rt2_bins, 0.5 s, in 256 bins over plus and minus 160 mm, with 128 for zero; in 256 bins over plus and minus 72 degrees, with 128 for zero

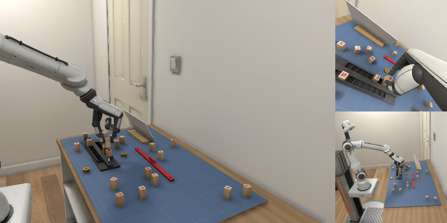R 480 187 101, -4 -3 -100, 100 4 -4, 5, tips 21 47 176, 23 83 178, 10 64 89, -15 61 80, -31 60 73. Base. Camera 286 -806 489, 41 87 -26, 91 -42 3

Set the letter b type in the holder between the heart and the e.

0 127 135 125 128 129 132 255 128 128 128 128 128 128 128 128 128 128 128 128 128 128 128 128 128 128
